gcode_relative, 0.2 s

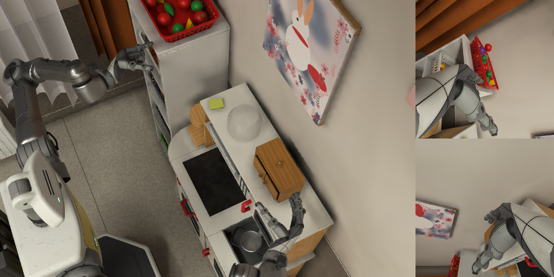R 649 -233 1212, 14 98 13, 93 -9 -35, 104, tips 9 -10 133, 25 112 135, 7 113 135, -11 113 131. L 521 402 1211, 93 -33 13, -35 -90 25, 73, tips 9 10 133, 17 -111 135, 6 -47 86, -11 -43 76. Camera 283 -576 2450, 20 43 -88, 90 -43 -1

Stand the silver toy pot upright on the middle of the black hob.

T2 G91 G1 X0.0 Y0.0 Z0.0 A0.0 B0.0 C0.0 S72.8
T2 M100 (middle) 0.0 0.0 -4.8
